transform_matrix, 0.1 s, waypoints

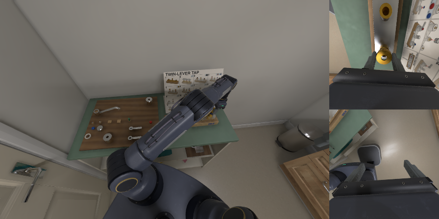R 331 -351 1286, 0 0 -100, 0 -100 0, 110. L 610 -54 976, 0 0 -100, 88 47 0, 42. Base. Head 25 52. Camera 41 30 1584, 56 27 -78, 43 -90 0
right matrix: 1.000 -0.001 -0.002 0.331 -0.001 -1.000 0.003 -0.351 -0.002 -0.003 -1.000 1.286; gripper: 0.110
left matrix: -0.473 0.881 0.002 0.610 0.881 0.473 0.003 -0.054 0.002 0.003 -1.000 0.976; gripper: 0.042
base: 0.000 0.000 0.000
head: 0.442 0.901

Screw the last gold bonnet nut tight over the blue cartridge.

right matrix: 1.000 -0.001 -0.001 0.331 -0.001 -1.000 0.001 -0.351 -0.001 -0.001 -1.000 1.286
left matrix: -0.472 0.882 0.001 0.610 0.882 0.472 0.003 -0.054 0.002 0.002 -1.000 0.967; gripper: 0.032
head: 0.439 0.901
